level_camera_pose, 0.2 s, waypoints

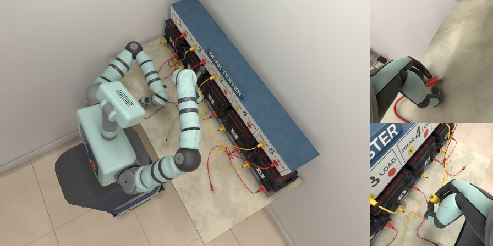R 74 945 531, 3 77 64, 43 57 -70, 0, tips 14 35 89, 16 42 91, 6 38 51. L -187 1264 641, 2 98 19, 100 0 -10, 12, tips 14 -22 90, 14 -57 92, 5 -36 62. Base. Camera 1265, 2 93 38, 100 -2 0
R518736383503577564543557430000t500500500i500500500m500500500 L453816410502598519600500490012t500500500i500500500m500500500 B500500500

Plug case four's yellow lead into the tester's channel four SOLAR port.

R517732384t502506496i502493495m500501498 Lt499501500
